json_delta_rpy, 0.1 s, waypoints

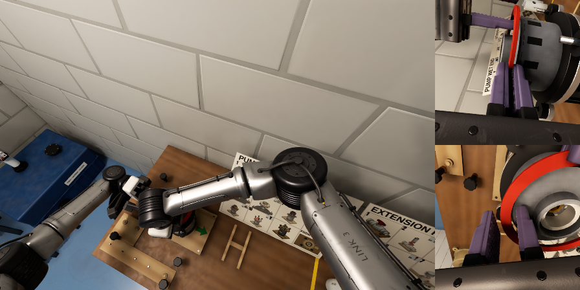R 364 143 232, 0 1 -100, 99 -11 0, 22. L 445 195 222, -43 -90 0, 0 0 -100, 3. Base. Camera 230 -1 876, 54 -1 -84, -2 -100 0

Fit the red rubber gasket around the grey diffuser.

{"right": {"position": {"x": 0.0, "y": 0.0, "z": 9.0}, "rotation": {"roll": -0.3, "pitch": 0.1, "yaw": -0.1}}, "left": {"position": {"x": 0.0, "y": 0.0, "z": -3.0}, "rotation": {"roll": -0.1, "pitch": 0.0, "yaw": 0.0}, "grip": 0.00}, "base": {"forward": -0.3, "left": 0.3, "turn_left": 0.1}}
